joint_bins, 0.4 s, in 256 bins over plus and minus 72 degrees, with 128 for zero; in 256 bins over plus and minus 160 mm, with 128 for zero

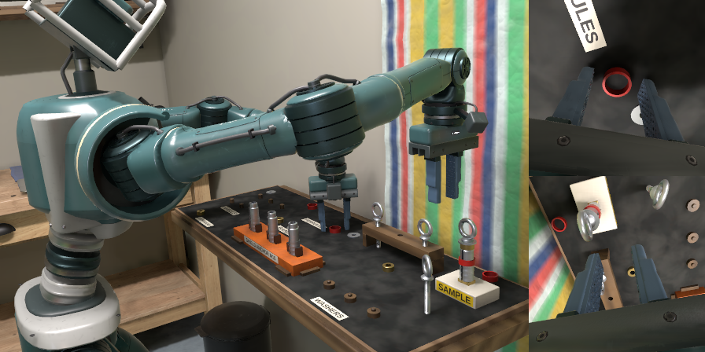R joints 113 57 -106 77 -79 97 -70, 509 -400 202, -1 0 -100, -100 1 1, 30. L joints 89 -1 -105 54 -83 78 -65, 547 -23 29, 1 0 -100, 86 -50 0, 46. Torso joints 382. Base. Camera -151 -1025 484, 44 86 -25, 88 -48 -8

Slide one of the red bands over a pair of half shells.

128 128 128 128 128 128 128 69 127 128 128 128 128 127 128 106 128 128 128 128
